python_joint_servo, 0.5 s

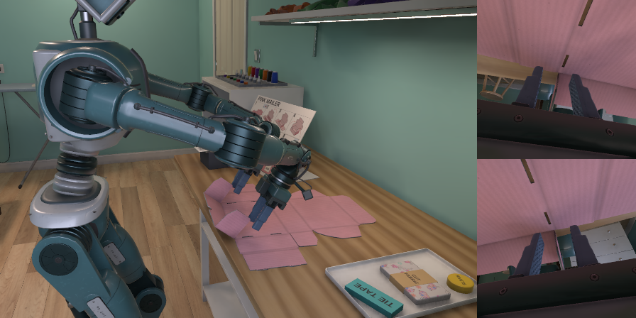R joints 74 23 -98 72 103 -92 47, 420 -125 54, -51 -1 -86, 1 -100 0, 38. L joints 70 24 -92 73 98 -95 50, 419 122 53, -49 1 -87, 0 -100 -1, 38. Torso joints 437. Base. Camera 182 -1023 530, 20 93 -31, 98 -20 1
right.servo_j([1.297, 0.403, -1.717, 1.250, 1.803, -1.610, 0.825])
right.gripper.move(0.038)
left.servo_j([1.230, 0.413, -1.604, 1.273, 1.702, -1.654, 0.865])
left.gripper.move(0.038)
torso.move(0.437)
base.move(0.000, 0.000, 0.000)

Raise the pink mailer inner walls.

right.servo_j([1.338, 0.762, -1.717, 1.651, 1.525, -1.353, 0.889])
right.gripper.move(0.059)
left.servo_j([1.241, 0.773, -1.592, 1.680, 1.436, -1.409, 0.916])
left.gripper.move(0.059)
